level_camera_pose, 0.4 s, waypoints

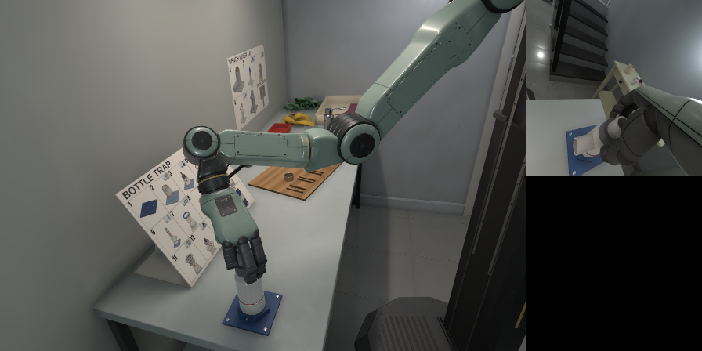R -83 469 504, 0 100 -1, 44 0 -90, 56, tips 20 19 149, 31 93 150, 8 94 150, -14 49 80. Base. Camera 617, -5 47 88, 100 10 0
R479617376500600499544500410056t500500500i500500500m500500500r500500500 B500500500

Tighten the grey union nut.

R480617376500600500544500410052t500503500i500497500m500497500
